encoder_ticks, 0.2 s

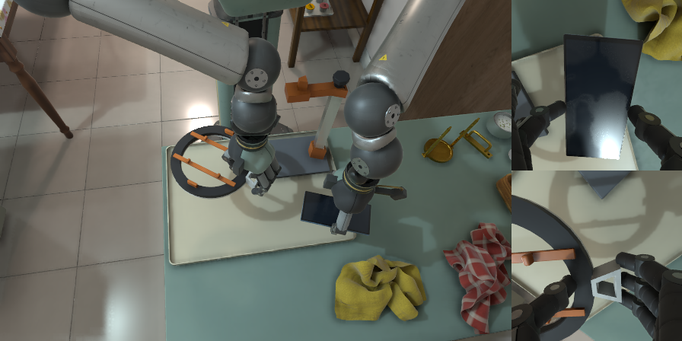R joints 114 32 -120 111 -68 14 122, 494 -163 153, -1 0 -100, 72 70 -1, 41, tips 0 -30 144, 23 29 146, 0 30 146, -23 28 146. L joints 106 -4 -123 62 -67 30 -52, 621 0 147, -1 1 -100, 87 -48 -1, 65, tips 0 43 145, 23 -84 142, 0 -40 147, -23 -79 145. Torso joints 735. Base. Camera 827 -274 806, -46 17 -87, 28 96 4
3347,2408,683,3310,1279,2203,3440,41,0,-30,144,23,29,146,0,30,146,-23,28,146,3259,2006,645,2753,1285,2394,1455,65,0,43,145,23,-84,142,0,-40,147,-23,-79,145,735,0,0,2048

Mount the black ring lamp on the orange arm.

3414,2397,717,3327,1240,2282,3382,27,0,3,131,23,10,141,0,9,141,-23,9,141,3315,2002,593,2743,1300,2466,1271,50,0,28,143,23,-79,144,0,-18,143,-23,-78,145,736,0,0,2048
